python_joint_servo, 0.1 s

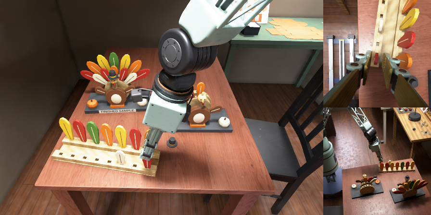R joints 33 29 120 19 19 -43, 647 -363 129, 26 -4 -97, -15 -99 0, 27. Torso joints 6. Base. Camera 608 4 616, 0 -76 -65, -100 -1 2
arm.servo_j([0.582, 0.499, 2.092, 0.340, 0.328, -0.744])
arm.gripper.move(0.027)
torso.move(0.006)
base.move(0.000, 0.000, 0.000)

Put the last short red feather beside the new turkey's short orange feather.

arm.servo_j([0.580, 0.529, 2.106, 0.387, 0.287, -0.792])
